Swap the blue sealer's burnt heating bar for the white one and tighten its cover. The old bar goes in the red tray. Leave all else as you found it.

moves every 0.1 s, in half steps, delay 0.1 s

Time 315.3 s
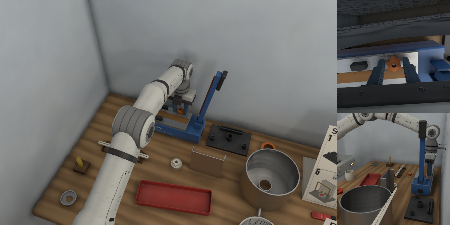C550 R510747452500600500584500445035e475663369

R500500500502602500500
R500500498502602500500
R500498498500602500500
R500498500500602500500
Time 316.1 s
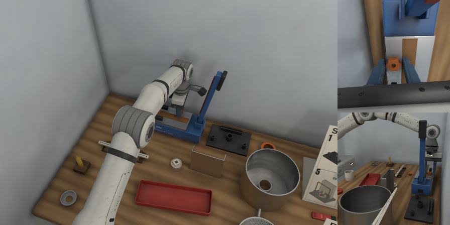C550 R510747452500600500454500411035e475663369

R500498498500566500500
R500498498502536500500
R500500500502514500500
R500500500500502500500
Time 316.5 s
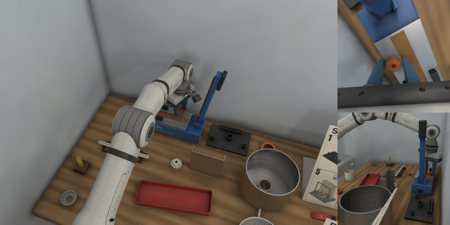C550 R510747452500600501429501430035e475662369

R500500500500500500465
hold
hold
hold
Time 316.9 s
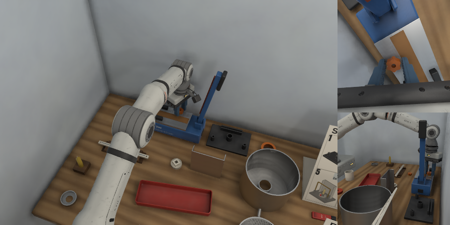C550 R510747452500600501429501430028e475663369

hold
hold
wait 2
R500498500500458500500
R500498500500416500500
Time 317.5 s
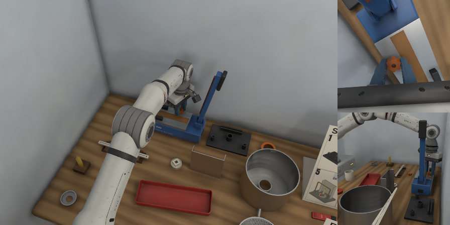C550 R510747452500600501436501423027e475662369

R500498500500398500500
R500498500500398500500
R500498500500398500500
R500498500500398500500
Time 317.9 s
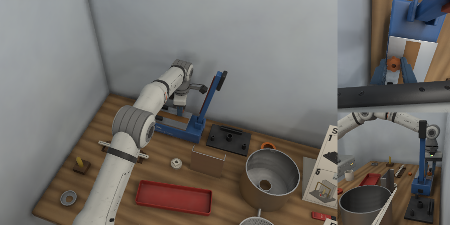C550 R510747452500600501504501400027e475663369

R500498500500398500500
R500498498500398500500
R500498498500398500500
R500498498500398500500
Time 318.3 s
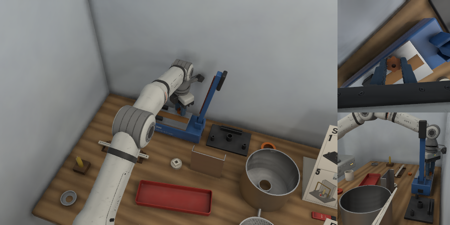C550 R510747452500600501570501429027e475663369

R500498498500396498500
R500498498500396498500
R500498498500398500500
R500498498500398500500
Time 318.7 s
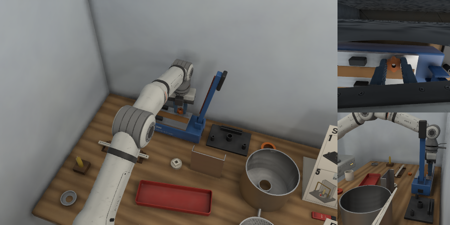C550 R510747452500600501600500495027e475663369

R500498498500398500500
R500498498500400500500
R500498498500414500500
R500498498500434500510
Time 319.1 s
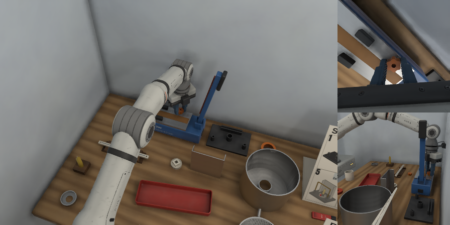C550 R510747452500600500580500560027e475663369

R500498498500462500508
hold
hold
R500500500500508500500
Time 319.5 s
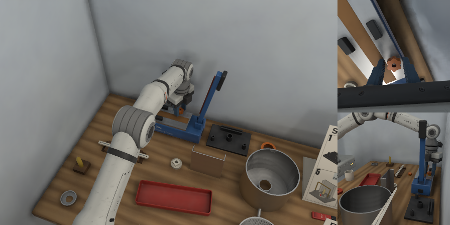C550 R510747452500600500569500573035e475663369

R500500500500542500500
R500500500500578500500
R500500500500598500500
R500500500500602500500
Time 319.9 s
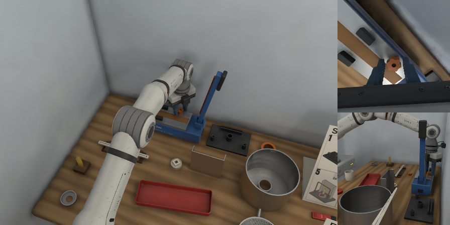C550 R510747452500600500594500534035e475663369

R500500500500604500500
R500498500500602500500
R500498500500602500500
R500500500500602500500
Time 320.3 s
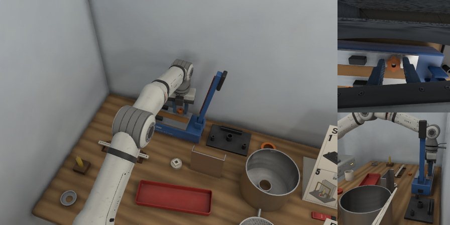C550 R510747452500600500592500462035e475663369

R500500498500602500500
R500500498500602500500
R500498500500604500500
R500498500500604500500
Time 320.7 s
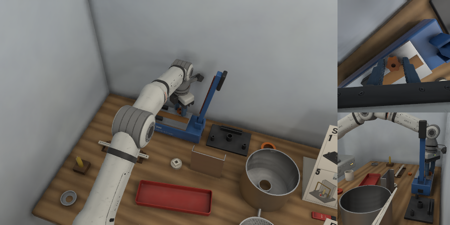C550 R510747452500600500542500409035e475663369

R500500500500602500500
R500500500500602500500
R500500500500602500500
R500500500500600500500
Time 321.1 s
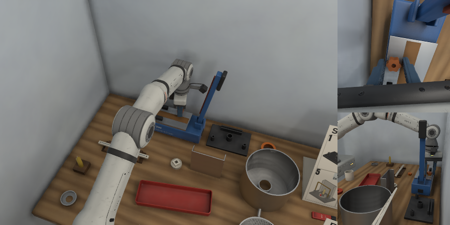C550 R510747452500600500470500405035e475663369

R500500500500584500500
R500498500500566500500
R500498500500538500500
hold
